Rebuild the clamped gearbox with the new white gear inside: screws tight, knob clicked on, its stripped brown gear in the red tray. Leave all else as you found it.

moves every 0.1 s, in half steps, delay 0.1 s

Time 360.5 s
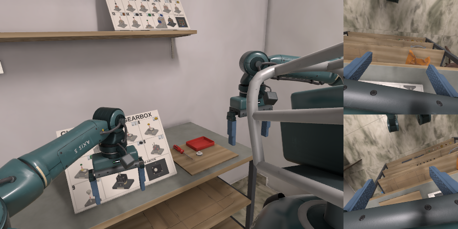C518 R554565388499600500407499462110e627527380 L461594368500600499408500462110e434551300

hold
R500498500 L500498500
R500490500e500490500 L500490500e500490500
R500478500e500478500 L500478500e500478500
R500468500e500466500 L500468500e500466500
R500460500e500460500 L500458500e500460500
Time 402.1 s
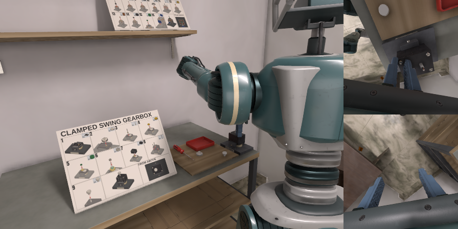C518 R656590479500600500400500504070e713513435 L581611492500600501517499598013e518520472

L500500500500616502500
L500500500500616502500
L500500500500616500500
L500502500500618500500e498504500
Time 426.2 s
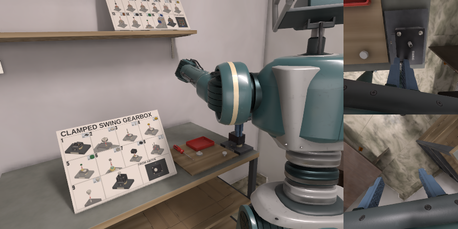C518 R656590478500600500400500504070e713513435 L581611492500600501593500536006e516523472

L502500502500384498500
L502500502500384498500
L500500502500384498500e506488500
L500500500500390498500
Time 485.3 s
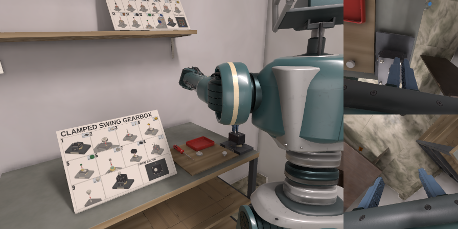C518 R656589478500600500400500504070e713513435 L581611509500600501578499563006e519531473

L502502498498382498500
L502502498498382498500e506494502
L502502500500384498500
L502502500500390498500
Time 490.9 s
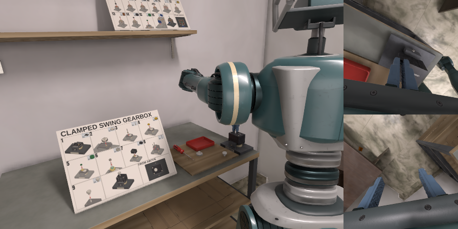C518 R656589479500600500400500504070e713513435 L582611509500600500577500436006e519533473

L500502500500384500500
L500502498500384498500e502492500
L500502498500380498500
L500502498500380498500
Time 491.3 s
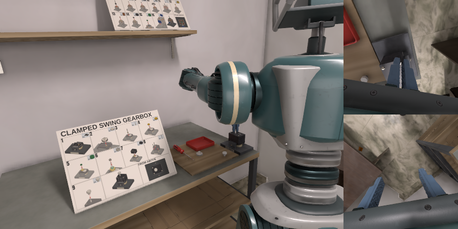C518 R656589479500600500400500504070e713513435 L582611509500600501599499515006e519532473

L500502498500384500500
L500502500500384498500
L500502500498384498500e504490500
L502502500498382498500
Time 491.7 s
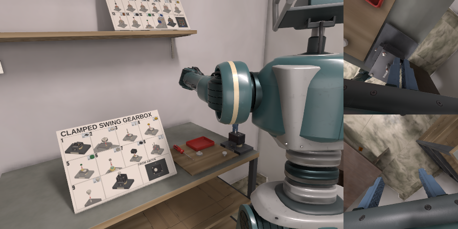C518 R656590478500600500400500504070e713513435 L581611509500600501545499589006e520531473

L502502500500382500500
L502502500500392498500
L502502500500430498500
L502502500500480498507
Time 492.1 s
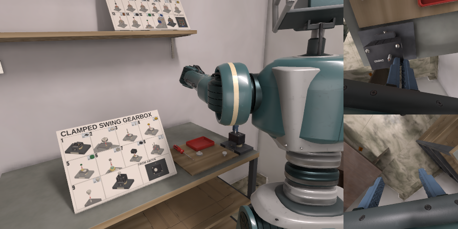C518 R656589478500600500400500504070e713513434 L581611509500600500475500597006e520530473

L502502500500542500500
L500502500500590502500
L498502500500614502500
L498502502500618500500
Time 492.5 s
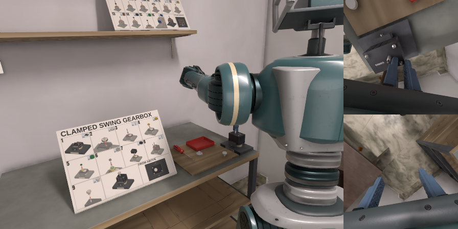C518 R656590478500600500400500504070e713513434 L582611509500600500515500599013e520530473

L498502502500618502500
L498502500500618502500
L500502500500618502500
L498502502500616500500e500498500
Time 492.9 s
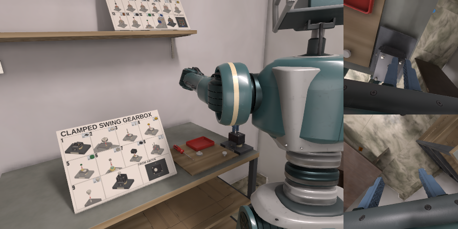C518 R656590478500600500400500504070e713513434 L582611508500600500584500554013e520532473

L498502502500618500500
L500500500502616502500
L502502500502618502500
L502502500500618500500
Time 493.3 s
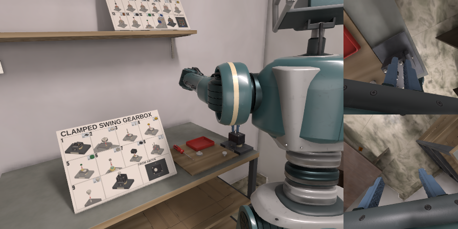C518 R656590479500600500400500504070e713513435 L582611509500600501593500462013e519532473

L500502500498618502500
L498502498500616502500
L498502498500616502500
L498502500500618502500
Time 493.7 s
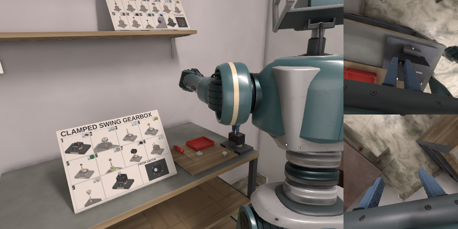C518 R656590478500600500400500504070e713513435 L582611509500600501533500406013e519534473

L498502502500618502500
L498502502500616502500e500498500
L498502500500618502500
L498502500500616502500
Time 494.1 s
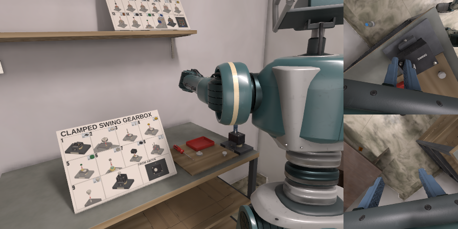C518 R656589479500600500400500504070e713513435 L582611509500600501461501408013e519534473

L498502500500618502500
L498502500500618502500
L500502500500616502500
L500502500500616502500
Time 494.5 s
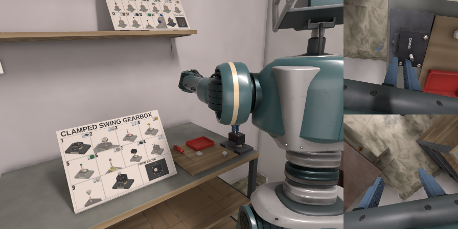C518 R656590478500600500400500504070e713513435 L581611509500600501402500479013e518535473

L500502500500616502500
L500502500498616502500
L500502500498616502500e502494500
L500502498500610502500
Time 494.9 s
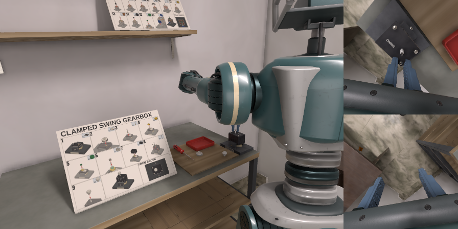C518 R656589479500600500400500504070e713513435 L582611509500600500420500560013e519535473

L498502498500570500500
L498502500500526500500
hold
hold
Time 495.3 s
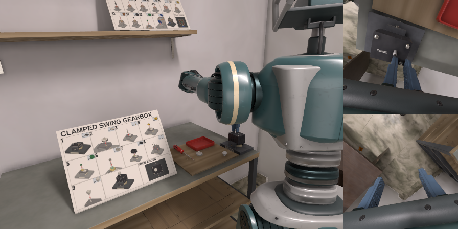C518 R656590478500600500400500504070e713513435 L582611509501600500442500582013e518535473

L498502500500452500494
L498502500500404500500
L502502500500384498500
L502502502500382498500
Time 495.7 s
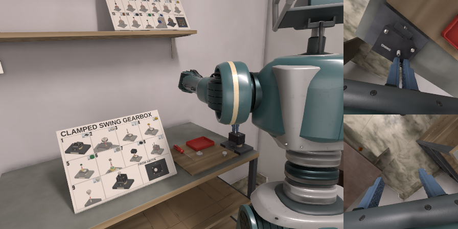C518 R656589478500600500400500504070e713513435 L581611508500600500409500541007e518535473

L500502504500380498497
L500502504500380498500e504494502
L500502504500380500500
L500502504500380500500
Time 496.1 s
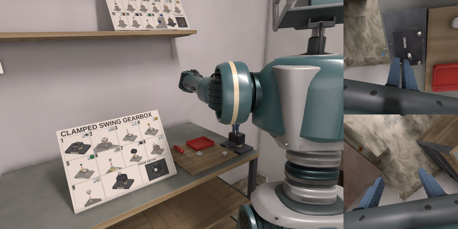C518 R656590478500600500400500504070e713513435 L582611508500600500409500459006e519534473

L498502502502382498507
L498502502502380498500
L498502502500382500500
L498502502500380500500
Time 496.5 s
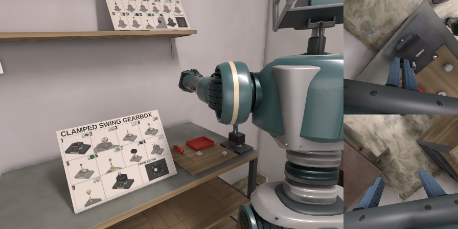C518 R656590478500600500400500504070e713513435 L582611509500600500470500404006e519534473

L498502502500380500500e500492502
L498502500500380498500
L498502500500380500500
L498502500500380500500
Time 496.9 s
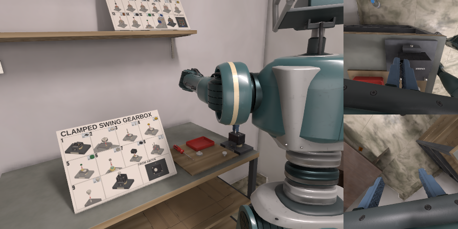C518 R656590479500600500400500504070e713513435 L582611509500600500553500415006e519533473

L498502498500382500500
L498502498500382498500
L498502498500382498500e502492500
L500502498498380498500
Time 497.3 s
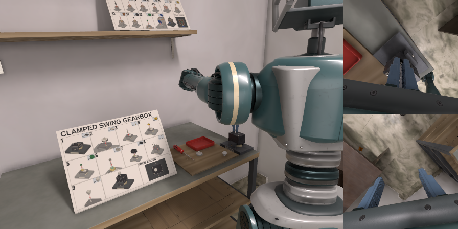C518 R656590479500600500400500504070e713513435 L582611509501600501598500483006e519533473

L500502498498380500500
L500502498498382500500
L500502498500384498500
L502502498500382498500
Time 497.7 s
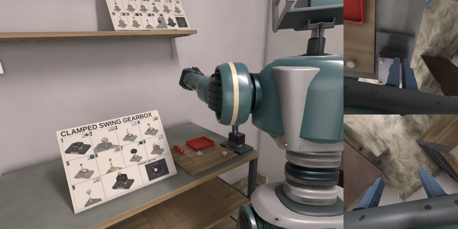C518 R656589479500600500400500504070e713513435 L581611509500600500584500554006e520532473

L502502498500382498500
L502502498500384498500e506492502
L502502500500382498500
L502502500500390498500
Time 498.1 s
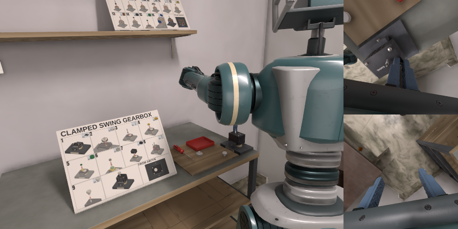C518 R656589478500600500400500504070e713513435 L581611509500600501505499600006e520530473

L502502500500426498500
L502502500500480498510
L502502500500542500507
L502502500500590500500
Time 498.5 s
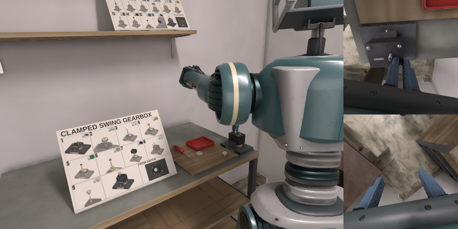C518 R656590479500600500400500504070e713513435 L581611509500600501486499599015e520530473

L500502500500612502500
L498502502500616502500
L498502502500616502500
L498502502500618502500e500502500
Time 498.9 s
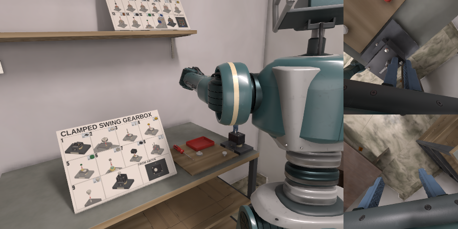C518 R656590478500600500400500504070e713513435 L582611509500600500564500577013e519532473

L498502502500616502500
L500502502500616502500
L500502500500616500500
L500502500500618500500
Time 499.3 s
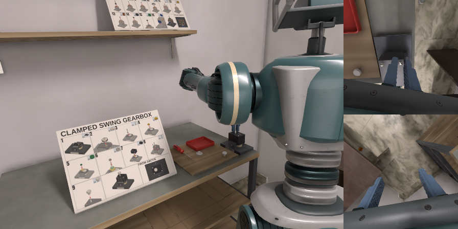C518 R656590479500600500400500504070e713513435 L582611509500600500599500515014e520532473

L500502498500618502500
L500500500500618502500
L500502498500618502500e498500500
L498502500500616500500
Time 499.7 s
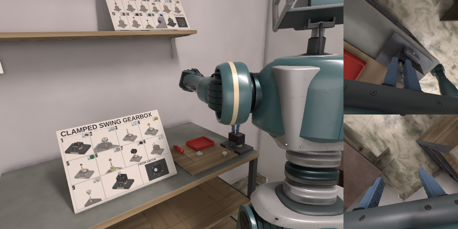C518 R656590479500600500400500504070e713513435 L582611509500600500568500427014e519534473

L498502500500616502500
L498502500500616502500
L498502500500618502500
L498502500500616500500
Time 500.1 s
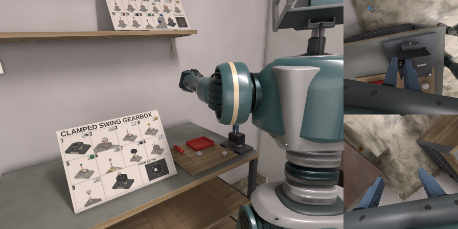C518 R656590478500600500400500504070e713513435 L582611509500600500491500400013e519534473

L500502500500616500500e500494502
L500502500500618502500
L498502502500618502500
L498502502500618502500
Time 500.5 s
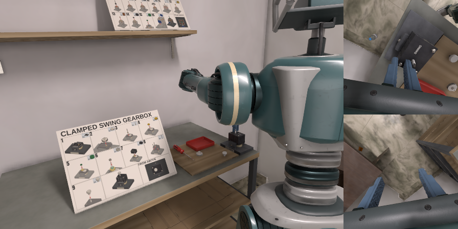C518 R656590478500600500400500504070e713513435 L582611508500600500419500441013e519534473

L498502502500616502500
L500502500500616502500
L500502500500616500500
L500502498500618500500
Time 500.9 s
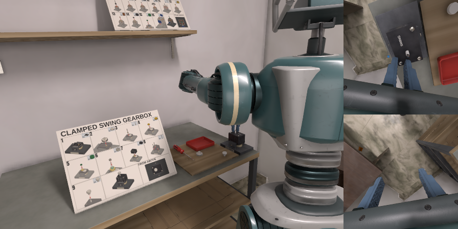C518 R656590479500600500400500504070e713513435 L582611509500600500402500521014e518535473

L500502498500616502500
L500502500500608502500
L500502502500570502500
L498502500500526500500
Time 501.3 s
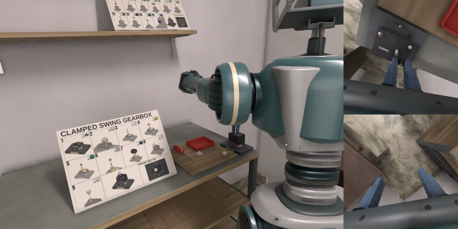C518 R656590478500600500400500504070e713513435 L582611509500600500440500580014e518536473

hold
L498502500500500500500
hold
hold
L498500502500452500493e504492502
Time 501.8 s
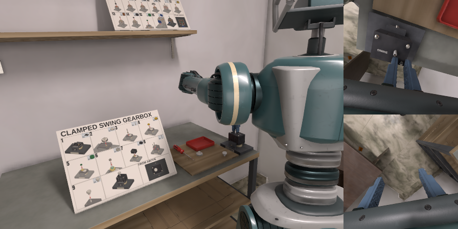C518 R656590478500600500400500504070e713513435 L582611509501600500442500582014e518536473

L498500502500404500500
L500502502502384500500
L500502500502384500500
L500502502500382498500
